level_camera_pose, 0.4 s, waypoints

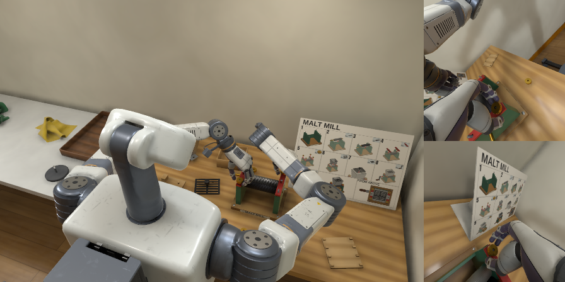R 253 906 919, 0 100 1, 99 0 14, 31, tips 14 24 124, 24 70 126, 6 70 125, -10 40 58, -22 40 54. L 77 907 878, 0 100 2, -85 -1 52, 31, tips 15 -24 125, 24 -70 126, 7 -70 126, -10 -40 58, -22 -41 54. Base. Camera 1780, -2 63 78, 100 3 0
R563727480500600501599500514031t500500500i500500500m500500500r500500500l500500500 L519727470500600502415499552031t500500500i500500500m500500500r500500500l500500500 B500500500

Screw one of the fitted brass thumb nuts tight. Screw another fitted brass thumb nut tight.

R563726479500600501569500572031t500501500i499499500m500501500r500500505l501499505 L519726469500600500401500489031i500501500m499500500r500499506l500501504
